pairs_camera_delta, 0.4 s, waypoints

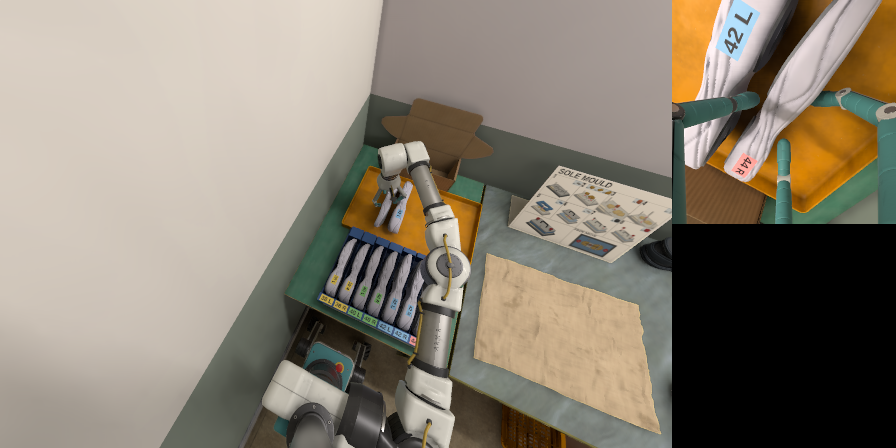R 217 -106 967, 16 33 93, -91 -32 27, 57, tips 0 -35 199, 30 17 200, -30 17 200. Base. Camera 903, 0 -44 -90

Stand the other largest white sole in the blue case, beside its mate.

position x=+2 y=+2 z=+1 grip=-17 thumb thumb_x=+0 thumb_y=+10 thumb_z=+0 index index_x=-10 index_y=-5 index_z=+0 middle middle_x=+9 middle_y=-5 middle_z=+0 | base forward=+0 left=+0 turn_left=+0.0
